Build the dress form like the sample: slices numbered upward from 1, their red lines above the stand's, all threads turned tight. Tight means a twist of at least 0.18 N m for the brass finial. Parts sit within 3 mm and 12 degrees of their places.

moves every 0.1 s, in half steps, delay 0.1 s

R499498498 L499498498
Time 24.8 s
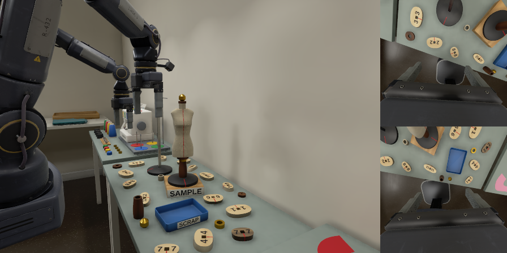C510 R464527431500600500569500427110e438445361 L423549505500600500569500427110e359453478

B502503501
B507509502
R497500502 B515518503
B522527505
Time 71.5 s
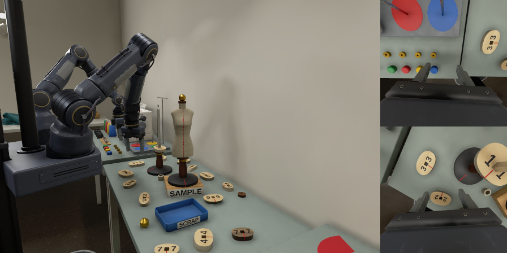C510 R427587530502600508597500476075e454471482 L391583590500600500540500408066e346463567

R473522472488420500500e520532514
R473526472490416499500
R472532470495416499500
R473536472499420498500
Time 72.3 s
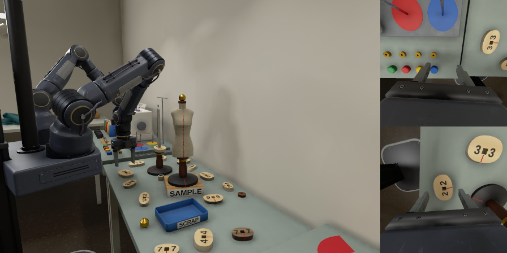C510 R417601520500600500570500571075e457483491 L391583590500600500540500408066e346463567

R499514498
R499506498
hold
hold
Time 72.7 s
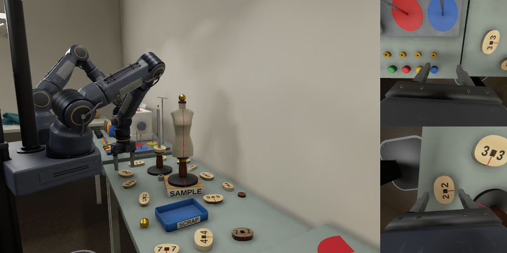C510 R417604520500600500569500572075e457484492 L391583590500600500540500408066e346463567

R500514500e508516505
R500528500
R499534498
R500532500500500500482
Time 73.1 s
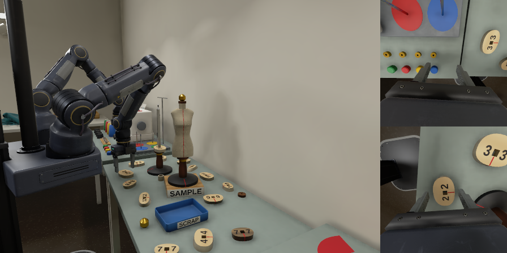C510 R417608520500600500569500572075e458489494 L391583590500600500540500408066e346463567

R502524499
R499512498
hold
R499500498
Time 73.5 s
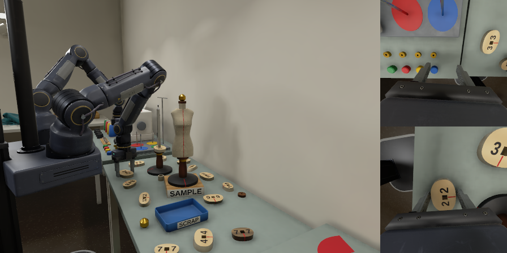C510 R417612520500600500569500572059e458492496 L391583590500600500540500408066e346463567

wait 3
R499496498
R499480498
R499458498502502499500
R500438500502514499500
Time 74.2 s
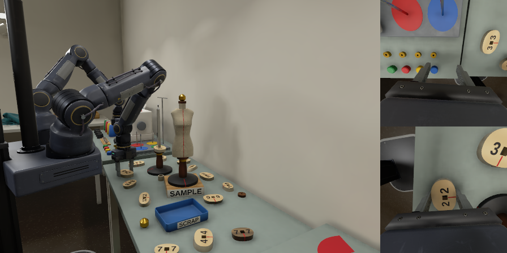C510 R417609520500600500570500572059e458488494 L391583590500600500540500408066e346463567

R502426499500532500500
R505412501500552500500
R508402505500568500500e492434437
R509402504498578501500
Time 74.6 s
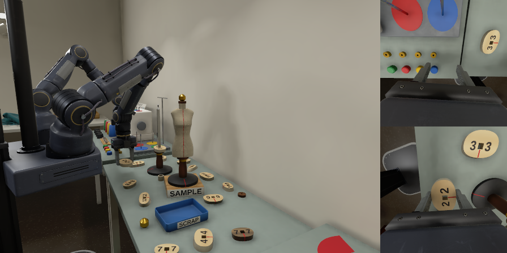C510 R418592521501600500587499549059e456474483 L391583590500600500540500408066e346463567

R511408503498582501500
R513414506500584500500
R513420506500584500500
R516420507498586501500
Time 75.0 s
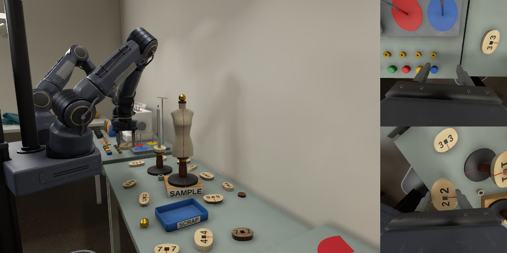C510 R421573522500600500599500489059e450461470 L391583590500600500540500408066e346463567

R516424507498586501500e473464456
R516426507500586500500e473468460
R518428506500586500500e471470464
R520428506500586500500e470474467
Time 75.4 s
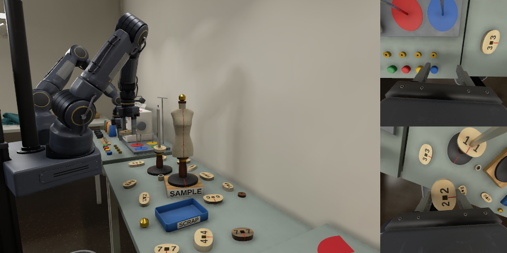C510 R424556524499600500573500431059e444453461 L391583590500600500540500408066e346463567

R523428507500586500500
R527428509500586500500
R529430508499586498500
R533432508499586498500
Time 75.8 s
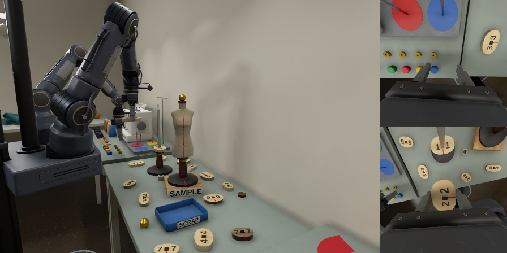C510 R430541526499600500517500401059e438449455 L391583590500600500540500408066e346463567

R537432510500586500500
R544436511500584500500
R552440513499584498500
R561448517499584498500
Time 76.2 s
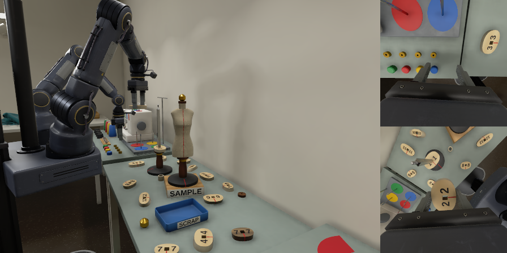C510 R438527528499600500454500411059e435447453 L391583590500600500540500408066e346463567

R570460516500580500500
R574480514500572500500e518510522
R567500511499560498500e522514524
R549512508499540498500
